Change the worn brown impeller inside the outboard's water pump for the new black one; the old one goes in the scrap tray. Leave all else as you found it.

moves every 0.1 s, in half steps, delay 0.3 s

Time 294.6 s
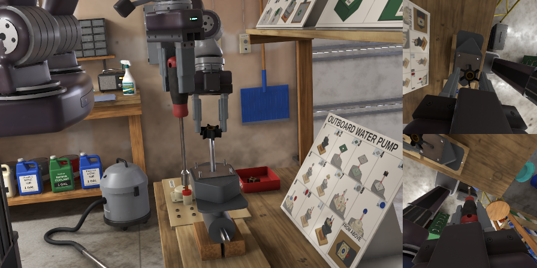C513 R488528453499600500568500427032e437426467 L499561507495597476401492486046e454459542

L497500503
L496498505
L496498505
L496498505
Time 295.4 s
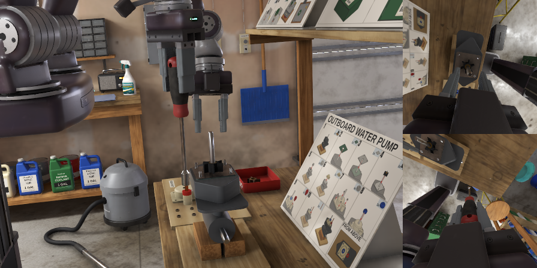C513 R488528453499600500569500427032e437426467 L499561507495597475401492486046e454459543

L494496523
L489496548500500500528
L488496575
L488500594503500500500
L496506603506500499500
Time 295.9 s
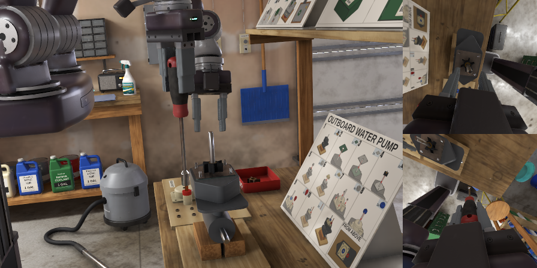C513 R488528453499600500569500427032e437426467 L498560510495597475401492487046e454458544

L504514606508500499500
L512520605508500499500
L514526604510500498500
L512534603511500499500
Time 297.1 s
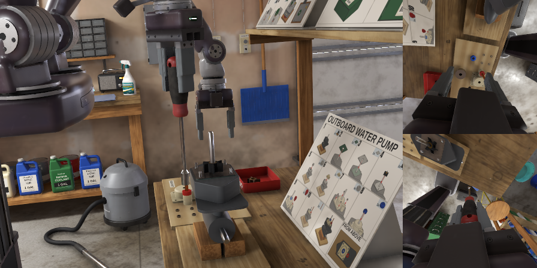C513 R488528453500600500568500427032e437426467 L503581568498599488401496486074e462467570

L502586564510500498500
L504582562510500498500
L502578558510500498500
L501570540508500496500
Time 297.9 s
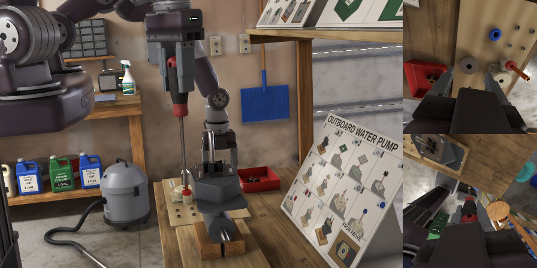C513 R488528454500600500568500427032e437426467 L504615591499600499401499486074e470497583

hold
hold
hold
L499512502
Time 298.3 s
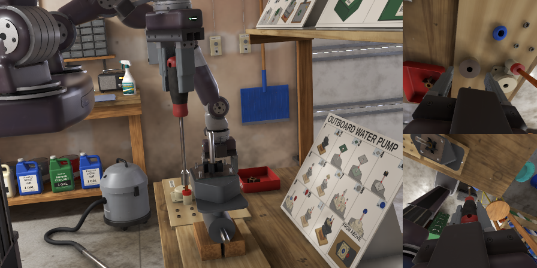C513 R488528453500600500568500427032e437426467 L504620591500600500401500486074e470502583

L499528502
L497534500
L497528500
L497522500
L497514500
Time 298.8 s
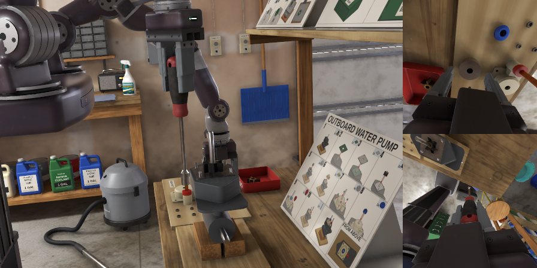C513 R488528453500600500569500427032e437426467 L505623592500600500401500486074e471505583

hold
hold
hold
L498500499500500500460
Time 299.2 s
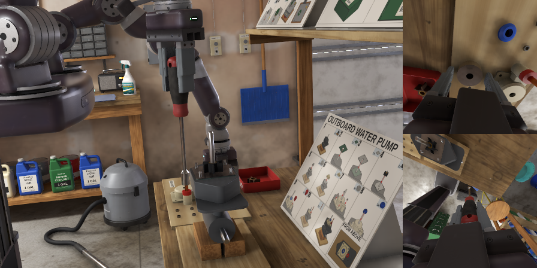C513 R488528454500600500569500427032e437426467 L505628592500600500401500486074e471510583

L498500499500500500460
L497498500500500500460
L499498502500500500490
L499498502500500500490
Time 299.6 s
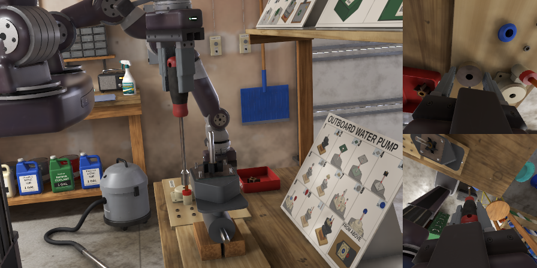C513 R488528454500600500568500427032e437426467 L504628591500600500401500486056e471511583

L498498499500500500490
hold
hold
hold
hold
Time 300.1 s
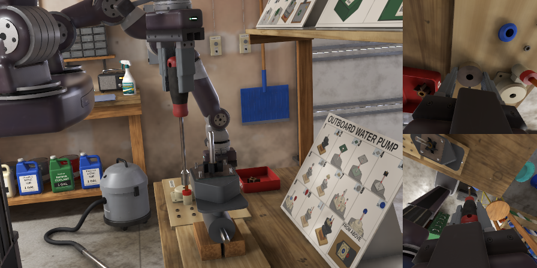C513 R488528454500600500569500427032e437426467 L505628592500600500401500486056e471511583

hold
L497474500
L497450500
L498424496
L496408486500500500500
L498400470
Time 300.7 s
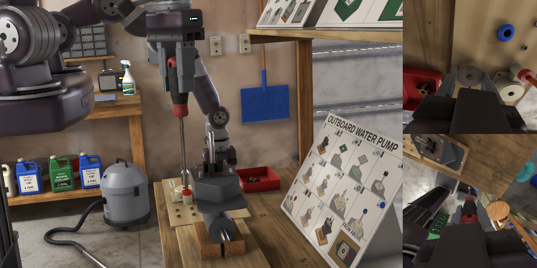C513 R488528454499600500568500427032e437426467 L504625591500600500401500486056e471509583

L495404455
L494404447
L494406447
L496406445
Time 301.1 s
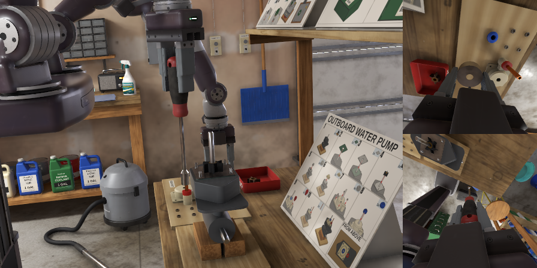C513 R488528454499600500568500427032e437426467 L504607587501600501401501485056e469492581

L494408444
L494408444
L493410442
L493412435
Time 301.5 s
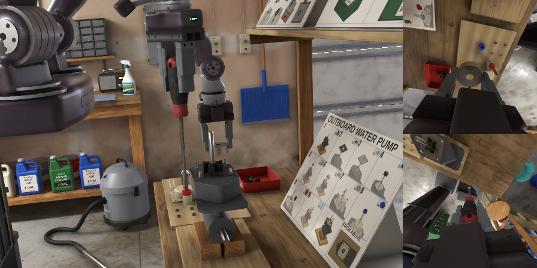C513 R488528453499600500568500427032e437426467 L503587576501600501401501485056e465474573

L494420428
L493428420
L492440411
L490452404
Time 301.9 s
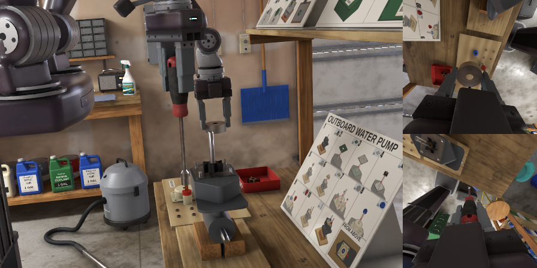C513 R488528453499600500568500427032e437426467 L502569563501600501401501485056e458460565

Re500498500 L489462399497500500500e480492455
L491472397
L490478394
L490480394
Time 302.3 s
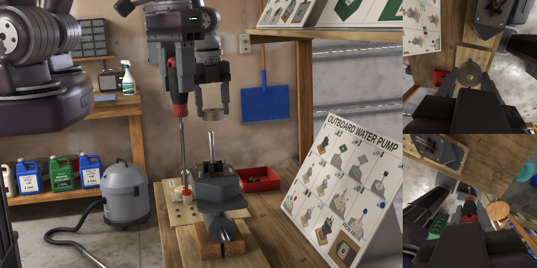C513 R488528453500600500568500427032e437426467 L501558545500600501401500485056e452453556

L489484396
L492494406
L492506421
L495524449
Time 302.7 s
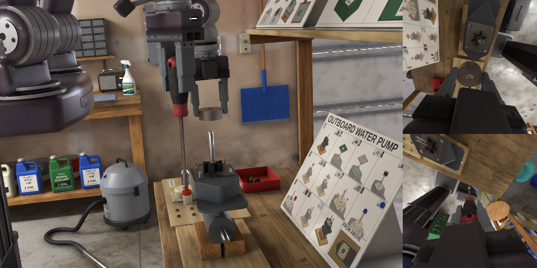C513 R488528453500600500568500427032e437425467 L499553523500600501401500485056e450453546

L497538475
L499534492
L498522499
L497510500
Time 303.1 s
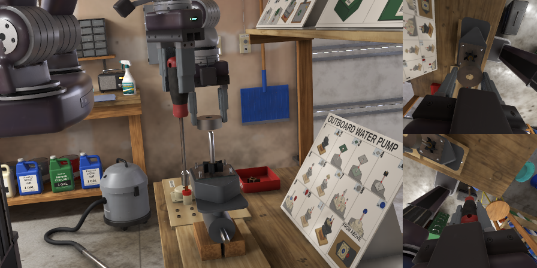C513 R488528453500600500569500427032e437425467 L498557508500600501401500485056e451457537

hold
hold
hold
hold
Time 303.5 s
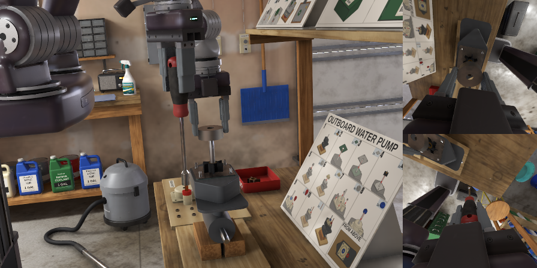C513 R488528453500600500569500427032e437425467 L499561508500600500401500485056e452460536

hold
L497498503
L496498505
hold
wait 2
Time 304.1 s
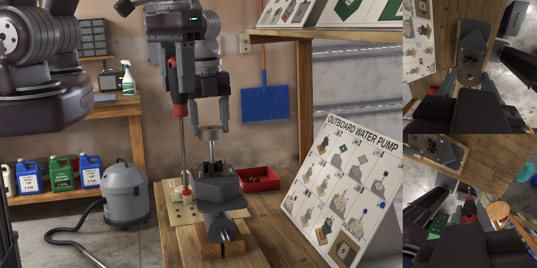C513 R488528453499600500568500427032e437425467 L499561508500600500401500485056e452460536

L497500503
L497504503
L499508502
L499510502
L497508500
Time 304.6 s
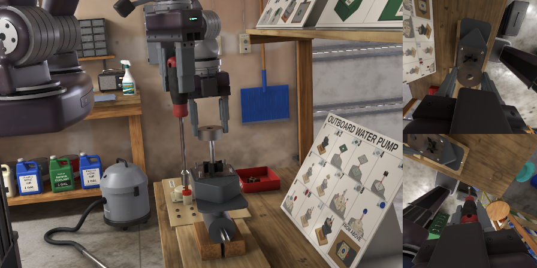C513 R488528453500600500568500427032e437425467 L499561508500600500401500485056e452460536

L496508502
L496506502
L497502503
hold
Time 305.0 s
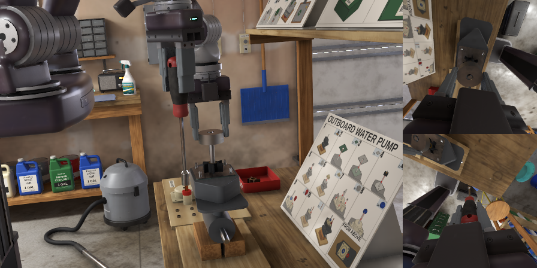C513 R488528453500600500569500427032e437425467 L499564508500600500401500485056e453461535

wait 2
L496508502
L496528502
L499542502
L499544502
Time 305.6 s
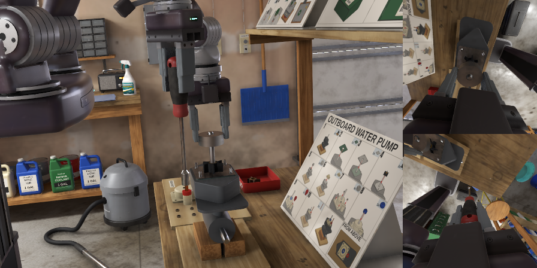C513 R488528453500600500569500427032e437425467 L499565508500600500401500485056e453462535

L497532503
L496514502
hold
hold
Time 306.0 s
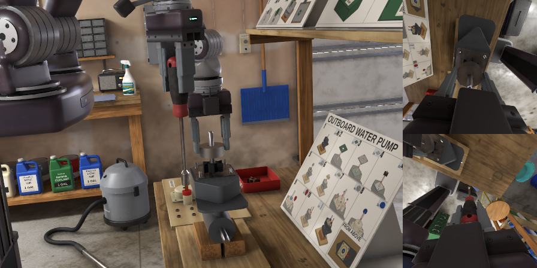C513 R488528453500600500568500427032e437426467 L499573508500600500401500485056e456467534

hold
L497500503
L497504503
L499508502
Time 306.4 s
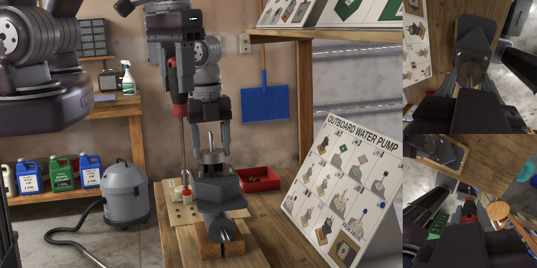C513 R488528453500600500569500427032e437425467 L499575508500600500401500485056e456468533

L499508502
L496508502
L496508502
L496508502
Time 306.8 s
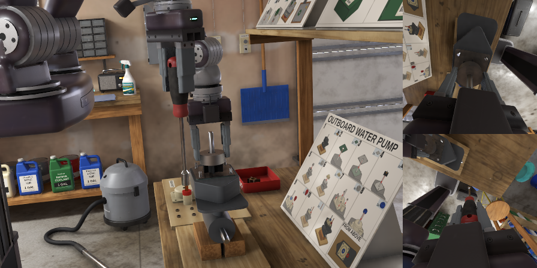C513 R488528453500600500568500427032e437425467 L499576508500600500401500485056e457469533

L497508503
L497508503
L499508502
L499508502
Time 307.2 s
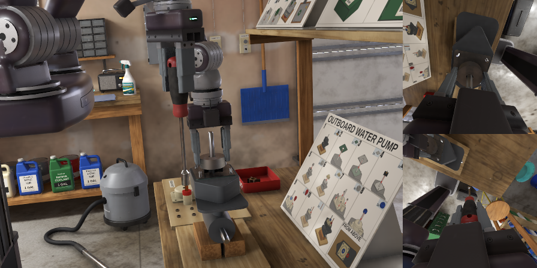C513 R488528453500600500569500427032e437425467 L499578508500600500401500485056e457471533

L499508502
L496506502
hold
hold
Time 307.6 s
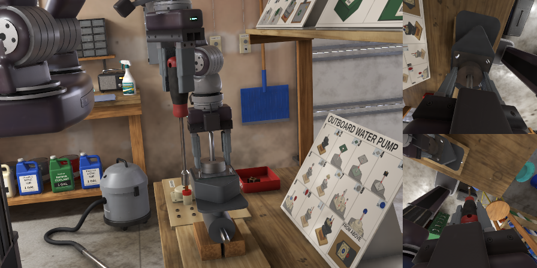C513 R488528453500600500568500427032e437425467 L499580508500600500401500485056e458472533

L496500502500500500518
L496498502
hold
hold
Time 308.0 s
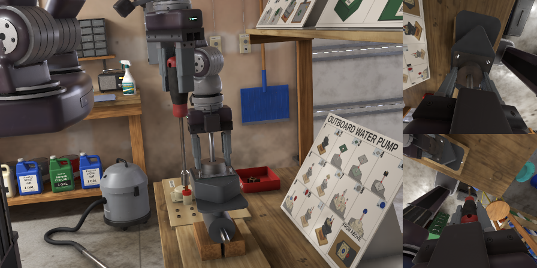C513 R488528453500600500569500427032e437426467 L499580508500600500401500485056e458473533

hold
hold
hold
L499474502
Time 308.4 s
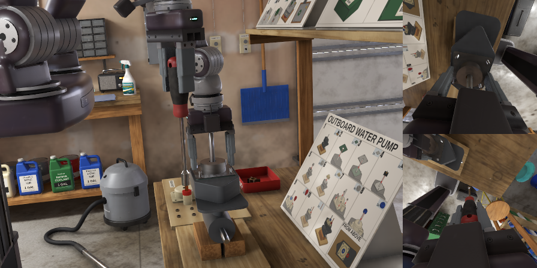C513 R488528453500600500568500427032e437425467 L499580508500600500401500485074e458472533

L497452507
L492446532
L485458563500500500510
L482476589
